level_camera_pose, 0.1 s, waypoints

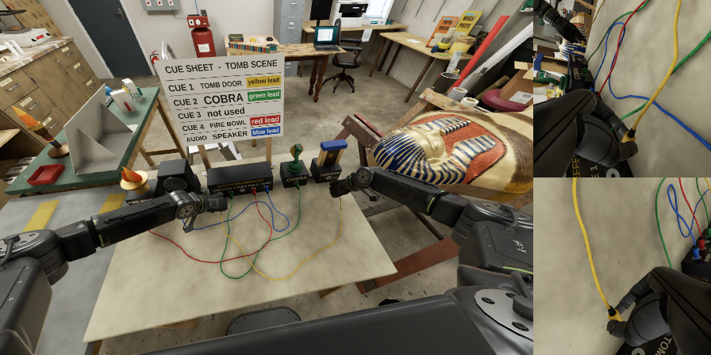R 310 643 458, 25 81 52, -90 39 -17, 3, tips 13 28 104, 13 50 105, 5 38 54, -8 36 48, -18 34 44. L -188 635 376, -13 88 45, -98 -6 -18, 3, tips 13 -28 104, 13 -50 105, 5 -38 54, -9 -35 48, -19 -34 44. Base. Camera 682, 0 76 65, 100 0 0
R577661365525581552410539483003t500500500i500500500m500500500r500500500l500500500 L453659344487588545402494482003t500500500i500500500m500500500r500500500l500500500 B500500500

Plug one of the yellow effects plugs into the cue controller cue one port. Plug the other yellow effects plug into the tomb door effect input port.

R577661369526581552410540483000t501507498i501493498l501500500 L452660348487588545402494482000t501493498i501507498r501500499l501499500
